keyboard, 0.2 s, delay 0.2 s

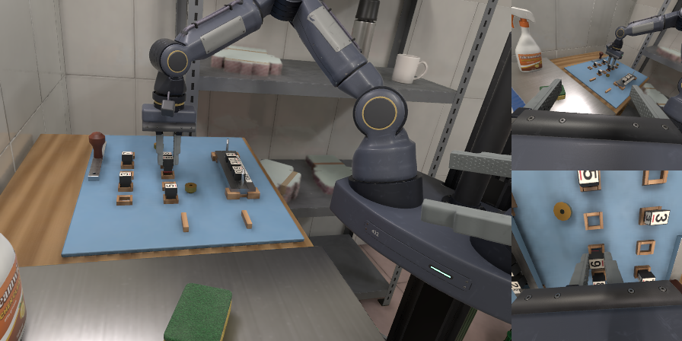R -157 360 784, 0 100 0, -97 0 -26, 23. L 222 154 348, -79 18 59, 57 -15 81, 110. Base. Camera 416, 5 42 91, 99 -12 0

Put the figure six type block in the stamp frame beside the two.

R> d5 r10 w4 q7 x5
